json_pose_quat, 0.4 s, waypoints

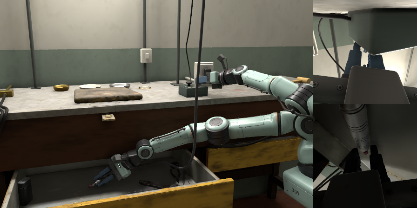R 643 -472 28, 80 -17 -57, -39 57 -72, 21. L 148 -608 395, 45 -87 -21, 89 42 19, 16. Camera 747 617 599, -29 -93 -23, -95 30 0
{"right": {"position": [0.643, -0.472, 0.028], "rotation": [0.369, -0.369, 0.807, -0.277], "gripper": 0.021}, "left": {"position": [0.148, -0.608, 0.395], "rotation": [0.569, 0.466, 0.621, -0.271], "gripper": 0.016}}

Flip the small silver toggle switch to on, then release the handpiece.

{"right": {"position": [0.642, -0.472, 0.024], "rotation": [0.366, -0.370, 0.809, -0.274], "gripper": 0.019}, "left": {"position": [0.139, -0.566, 0.398], "rotation": [0.552, 0.441, 0.644, -0.295], "gripper": 0.038}}
